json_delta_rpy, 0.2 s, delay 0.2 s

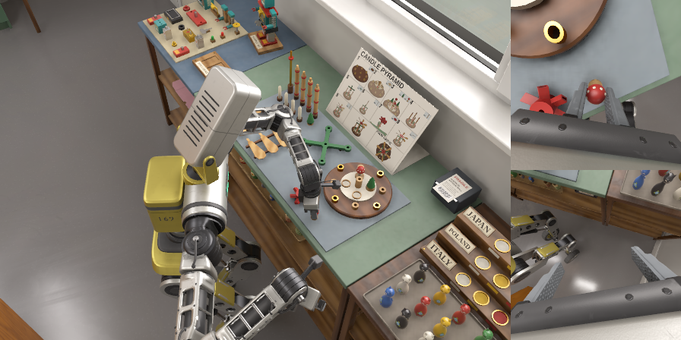R 303 -334 290, 17 30 -94, 87 -50 0, 110. L 391 88 47, 14 -2 -99, -16 -99 0, 29. Base. Camera 225 -881 1508, -2 62 -78, 100 -1 -4

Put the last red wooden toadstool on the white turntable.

{"left": {"position": {"x": 4.3, "y": 1.6, "z": 14.0}, "rotation": {"roll": 0.0, "pitch": 0.0, "yaw": 1.0}, "grip": 0.20}}
